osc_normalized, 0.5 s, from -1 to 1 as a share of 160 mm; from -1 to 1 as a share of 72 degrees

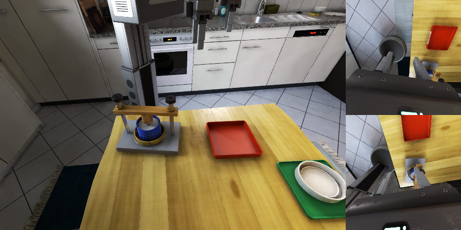R 399 -179 1159, 1 0 -100, 66 -75 1, 56. L 412 79 1157, 1 -1 -100, 44 -90 1, 56. Base. Camera 644 -676 1324, -44 61 -66, 83 56 -3

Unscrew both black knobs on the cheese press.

[-0.035, -0.046, 0.001, 0.004, -0.003, 0.000, -0.01, -0.034, -0.042, 0.014, 0.004, -0.003, 0.000, -0.02, 0.541, 0.000, -0.003]
